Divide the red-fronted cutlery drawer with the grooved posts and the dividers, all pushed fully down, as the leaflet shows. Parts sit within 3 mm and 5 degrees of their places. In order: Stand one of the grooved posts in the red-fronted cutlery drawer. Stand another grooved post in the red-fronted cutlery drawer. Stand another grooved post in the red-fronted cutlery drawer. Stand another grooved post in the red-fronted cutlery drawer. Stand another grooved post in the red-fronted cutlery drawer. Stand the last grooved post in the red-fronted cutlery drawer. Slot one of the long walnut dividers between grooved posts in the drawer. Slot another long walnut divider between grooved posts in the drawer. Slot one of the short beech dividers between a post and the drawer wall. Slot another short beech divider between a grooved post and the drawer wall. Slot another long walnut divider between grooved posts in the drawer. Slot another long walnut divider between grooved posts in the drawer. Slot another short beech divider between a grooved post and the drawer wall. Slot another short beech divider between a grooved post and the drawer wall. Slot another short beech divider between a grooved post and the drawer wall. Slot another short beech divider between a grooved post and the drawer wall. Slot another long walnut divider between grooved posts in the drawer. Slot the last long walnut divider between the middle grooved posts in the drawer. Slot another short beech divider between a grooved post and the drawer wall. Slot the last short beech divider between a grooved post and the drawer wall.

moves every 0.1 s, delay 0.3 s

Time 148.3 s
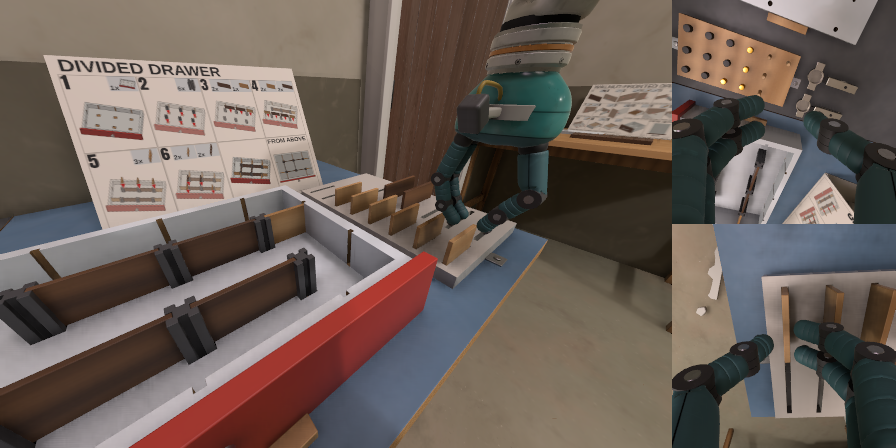C530 R544532306500600500437500577015t500483646i512516647m488516647e612444296 L387489237500600500419500559031t500525645i512477647m488477647e384439163 E470530

R499503501499500500500
R499507501
R499512500
R500516500
R500515500t500506500i500495500m500494500
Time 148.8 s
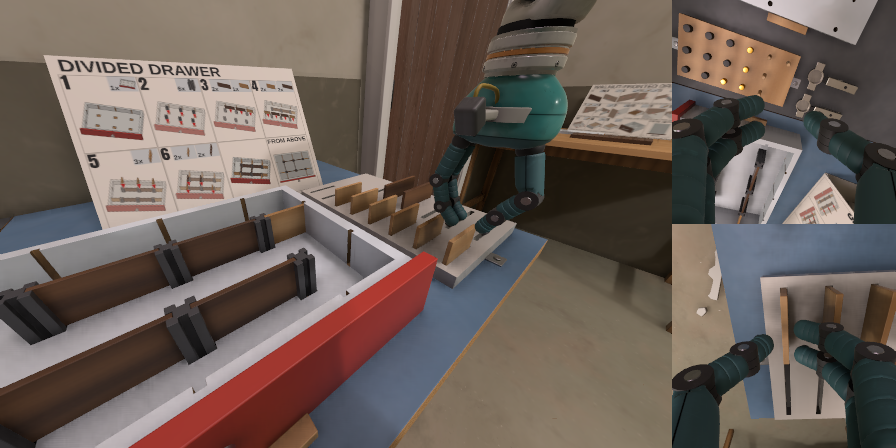C530 R544532306500600500437500578015t500483646i512516647m488516647e611445297 L386489237500600500419500559031t500525645i512477647m488477647e384439163 E470530

R500510500
R500505500t500506500i500495500m500494500
Rt500506500i500495500m500494500
Rt500506500i500495500m500494500
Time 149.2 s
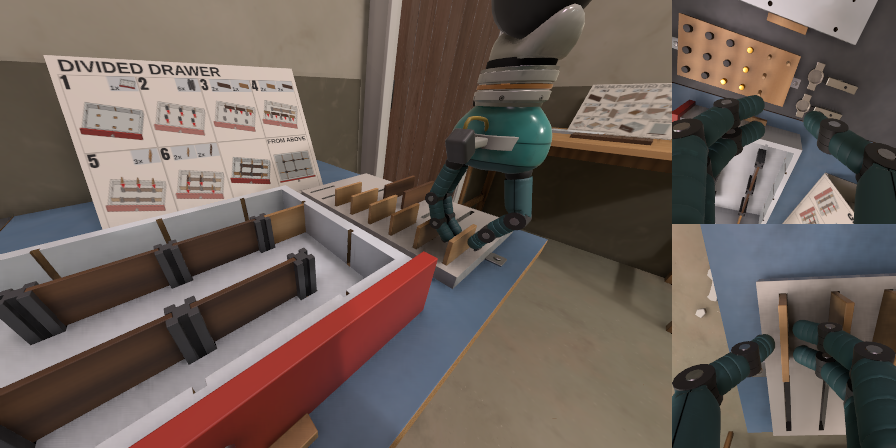C530 R544538306500600499437501577011t500486646i512514647m488513647e609447299 L387489237500600500419500559031t500525645i512477647m488477647e384439163 E470530

Rt500502499i500499499m500498499
Rt500509495i500493497m500492496
R500495500t500518490i500487493m500486492
R500485500t500523486i500482491m500481490
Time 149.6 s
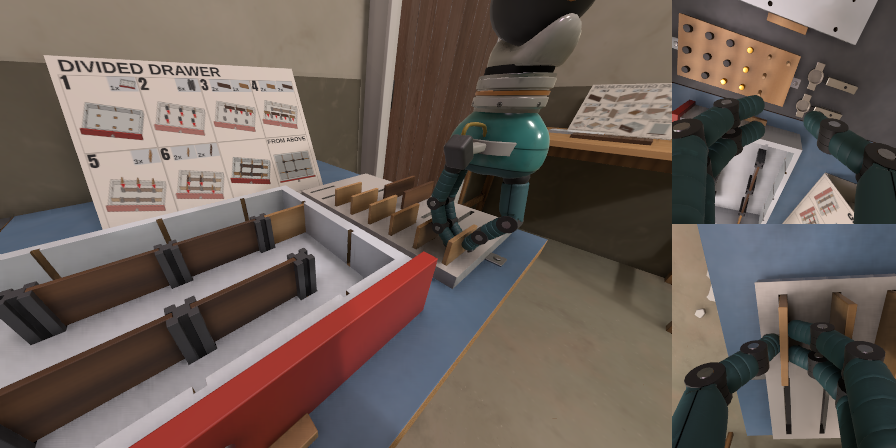C530 R544539306500600500437500578002t500490647i512510647m488509648e609447299 L387489237500600500419500559031t500525645i512477647m488477647e384439163 E470530

R496474499t500522487i500483492
R489466498501500501500
R477466496t500521488
R464471493e472487516
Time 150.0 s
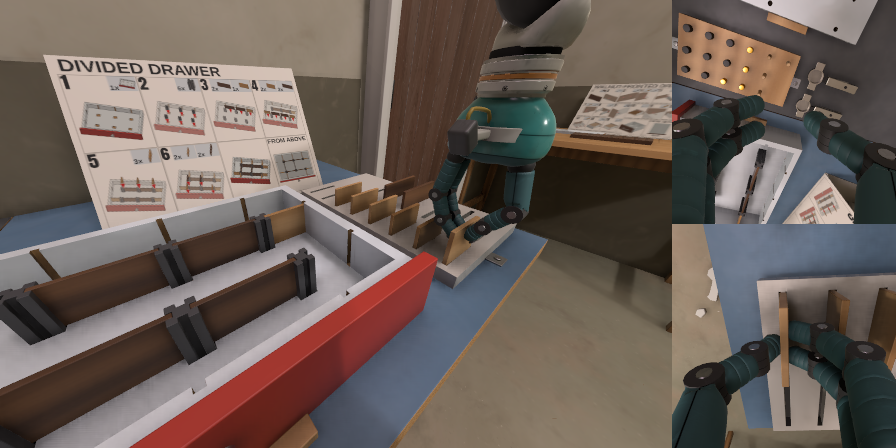C530 R543535306500600500437500578000t500492645i512509646m488508647e610446298 L387489237500600500419500559031t500525645i512477647m488477647e384439163 E470530

R454478492501499500500
R450484491
R450490490501500501500
R450494491
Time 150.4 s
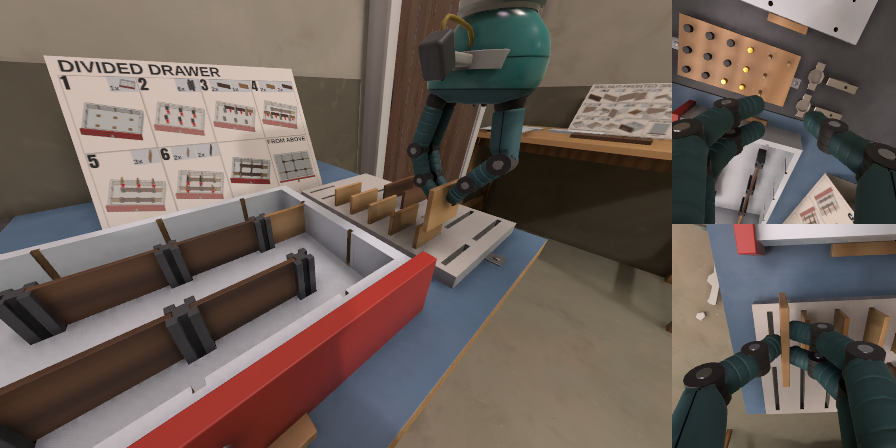C530 R534522304499600500437499577000t500492645i512509646m488508647e605441300 L387489237500600500419500559031t500525645i512477647m488477647e384439163 E470530

R455500492501500501500e452495513
R464507493501499501500
R476511495501499502500
R488512497
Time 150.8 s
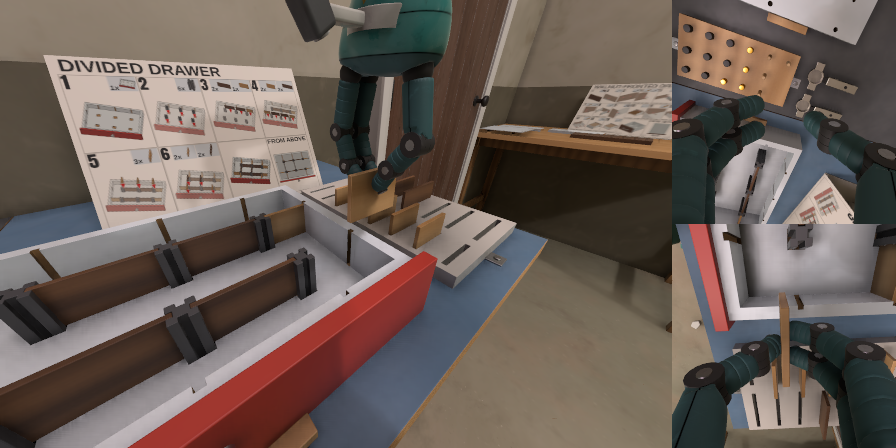C530 R509517300498600502436497577000t500492645i512509646m488508647e583439310 L387489237500600500419500559031t500525645i512477647m488477647e384439163 E470530

R496509499501500501500
R499505500
hold
R500500500
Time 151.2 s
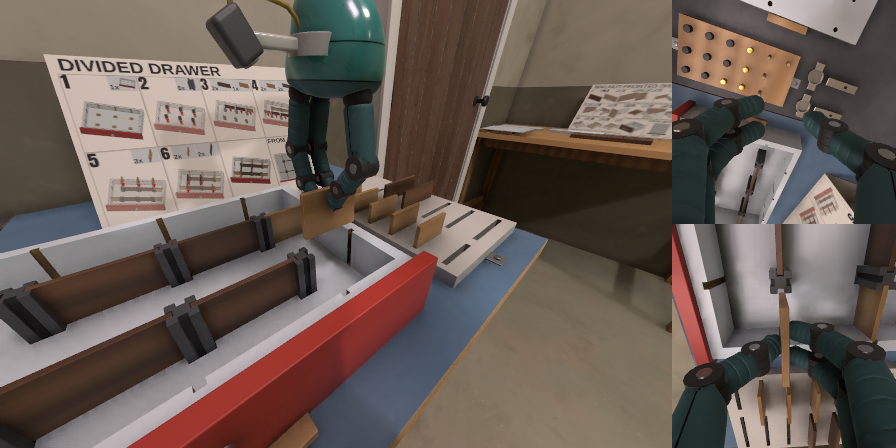C530 R500521298497600503436495576000t500492645i512509646m488508647e571440313 L387489237500600500419500559031t500525645i512477647m488477647e384438163 E470530

hold
R500501500
R501503500500500499500
R501504500
R500504500
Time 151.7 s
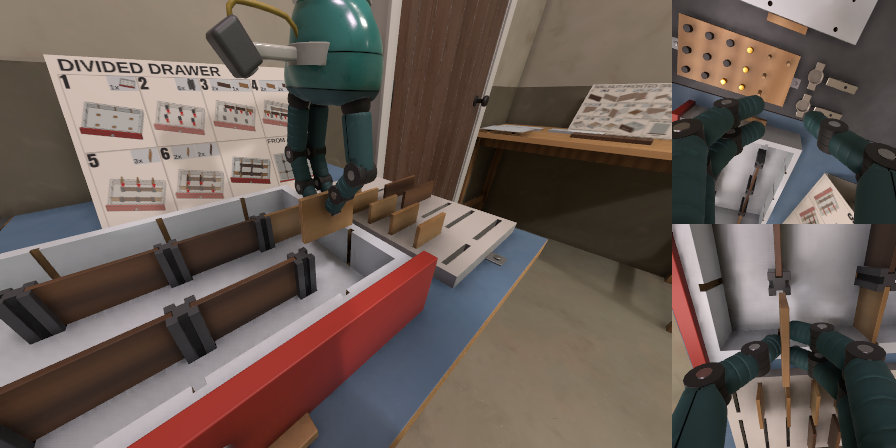C530 R500522298497600504436495576000t500492645i512509646m488508647e570440313 L386489237500600500419500559031t500525645i512477647m488477647e384438163 E470530

R500503500
R500502500
R500502500
R500502500
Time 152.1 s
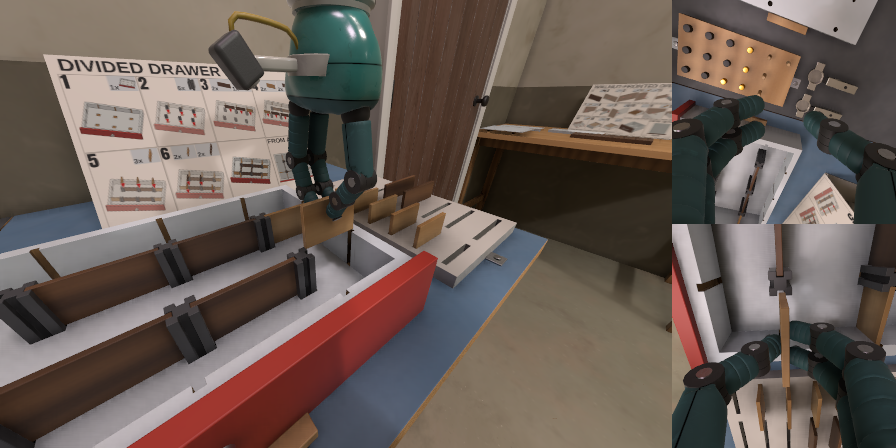C530 R500524298497600504436495576000t500492645i512509646m488508647e569441313 L386489237500600500419500559031t500525645i512477647m488477647e384439163 E470530

R500502500
R500502500
R500502500
R500502500
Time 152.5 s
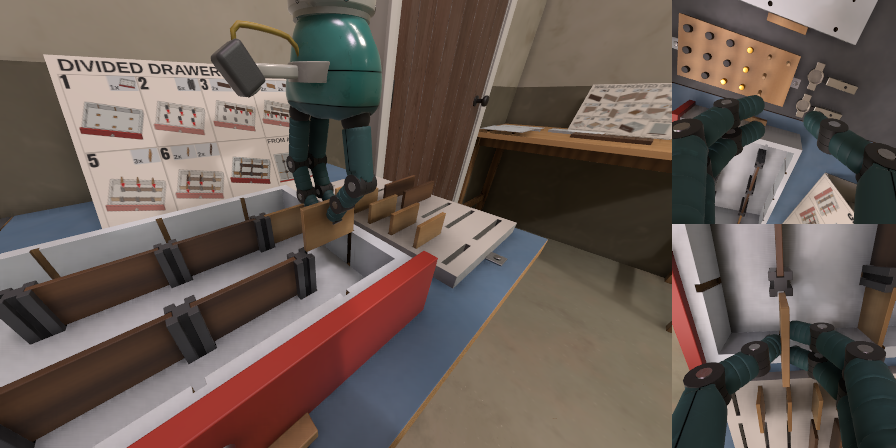C530 R500525298497600504436495576000t500492645i512509646m488508647e569441314 L387489237500600500419500559031t500525645i512477647m488477647e384439163 E470530

R500502500
hold
hold
hold
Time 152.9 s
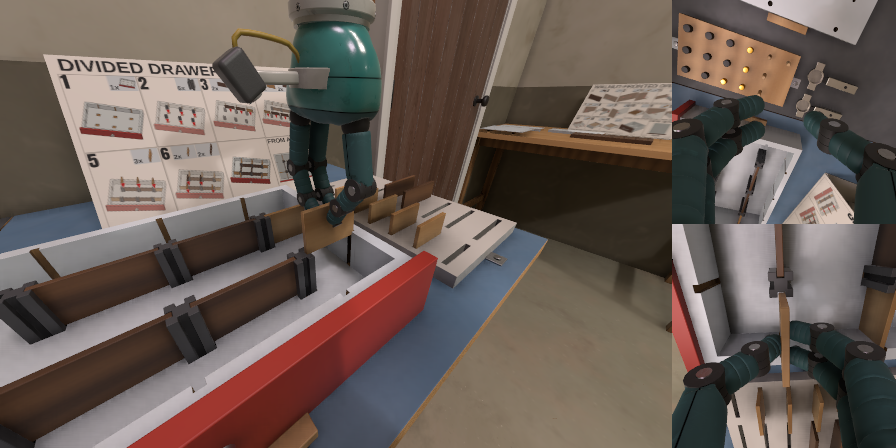C530 R500526298497600504436495576000t500492645i512509646m488508647e569442314 L387489237500600500419500559031t500525645i512477647m488477647e384439163 E470530

R500507500
R500515500
R500519500
R500519500
R500517499
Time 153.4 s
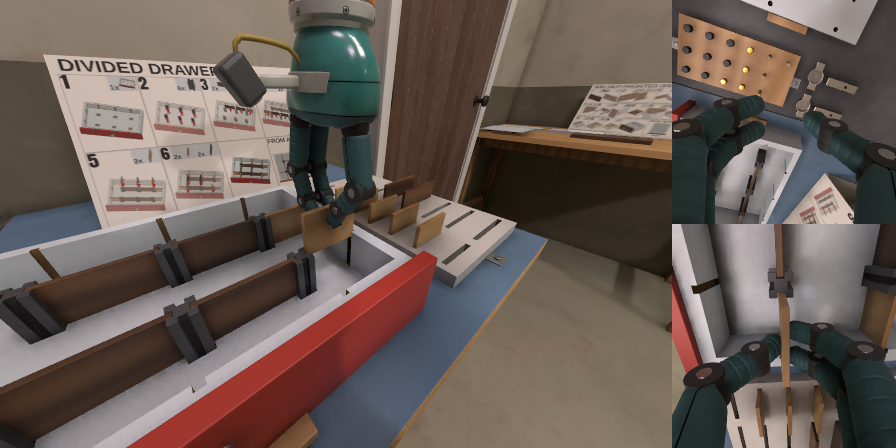C530 R500527298497600504436495576000t500492645i512509646m488508647e569443314 L387489237500600500419500559031t500525645i512477647m488477647e384438163 E470530

R500513499
R500509500
R500506500
R500504500
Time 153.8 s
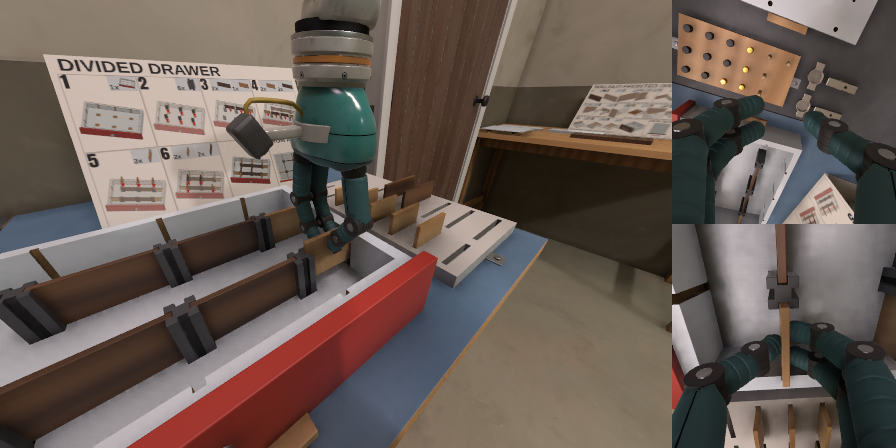C530 R500535298498600504436495576000t500492645i512509646m488508647e567447315 L387489237500600500419500559031t500525645i512477647m488477647e384438163 E470530

hold
hold
hold
Rt500511495i500491496m500490496
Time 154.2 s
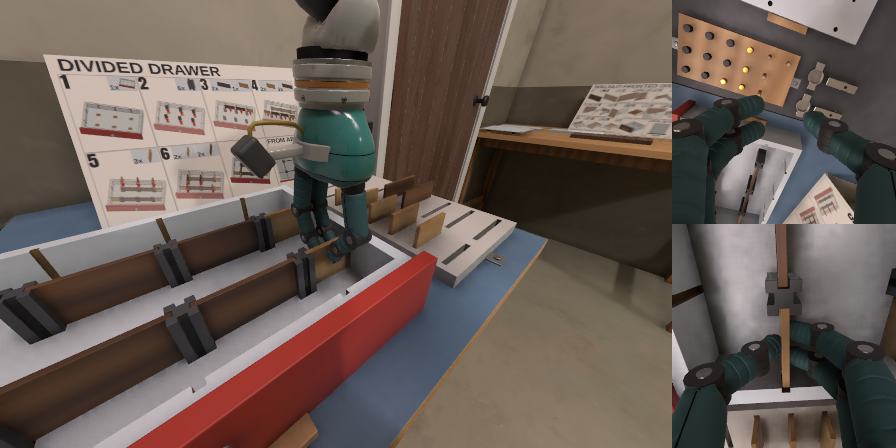C530 R500538298497600504436495576000t500492645i512509646m488508646e566449316 L387489237500600500419500559031t500525645i512477647m488477647e384439163 E470530

R500500500t500500501i500499500m500499500
Rt500499500i500501500m500501500
Rt500498500i500503500m500503500
Rt500497499i500504500m500504500
Rt500497500i500504500m500504500
Rt500497500i500502500
Rt500497500m500502500
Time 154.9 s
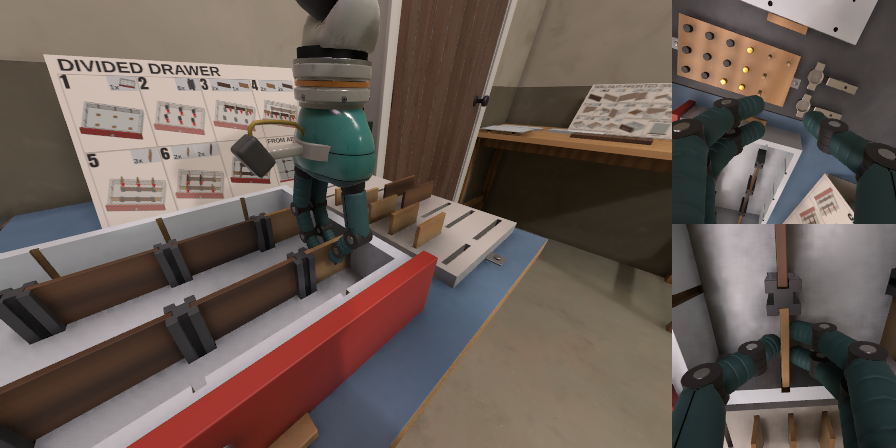C530 R500538298497600504436495576005t500489645i512512646m488511647e566449316 L386489237500600500419500559031t500525645i512477647m488477647e384438163 E470530

R500495500
R500487500i500501500
R501480504t500499500e505486496
R502478512
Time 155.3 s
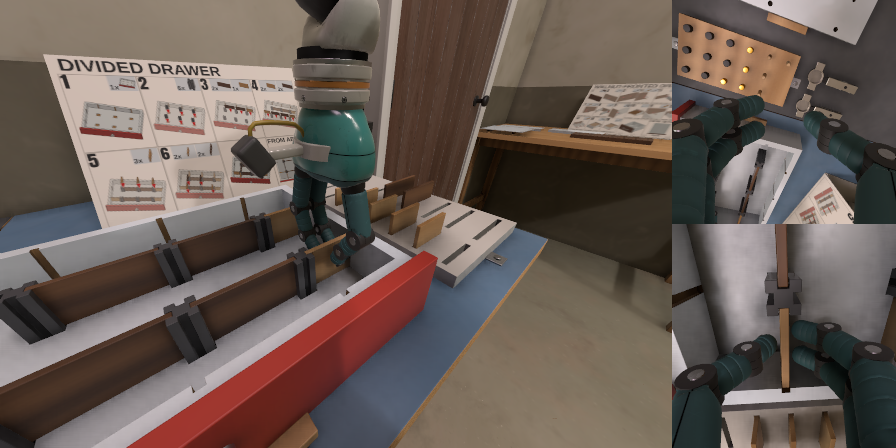C530 R500538298498600504436495576011t500485645i512514646m488514647e566449316 L387489237500600500419500559031t500525645i512477647m488477647e384438163 E470530

R503480524499500499500t500498500i500501500m500501499
R505486537
R506490546t500499500m500501500
R507493548499501500500
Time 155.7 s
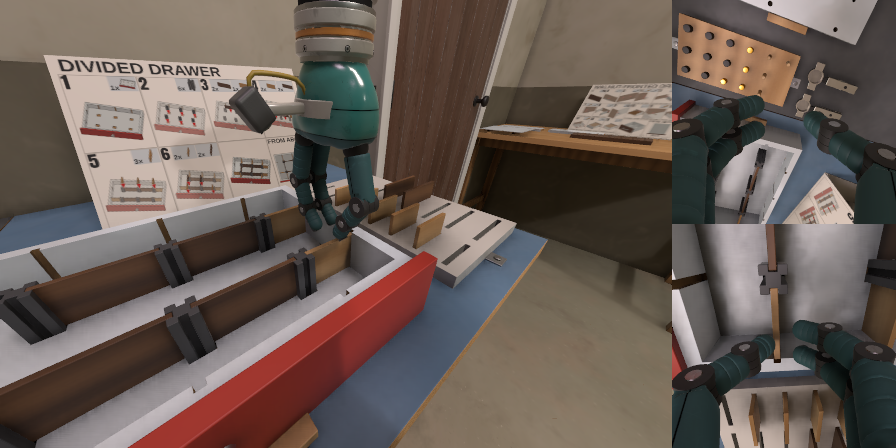C530 R501530301497600504436495576013t500484645i512515646m488515647e569444314 L387489237500600500419500559031t500525645i512477647m488477647e384439163 E470530

R508496549499501499500
R507498549
R507501548e497504502
R507504546500500500500e494505503
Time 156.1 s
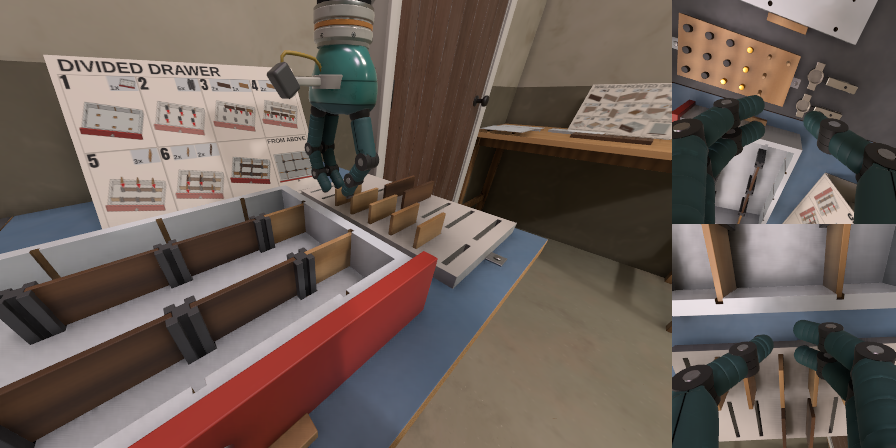C530 R504525321498600502436498577015t500483645i512516646m488516647e575444314 L387489237500600500419500559031t500525645i512477647m488477647e384439163 E470530

R505507540500501500500
R504511530500501499500
R503513520500500499500
R502513511
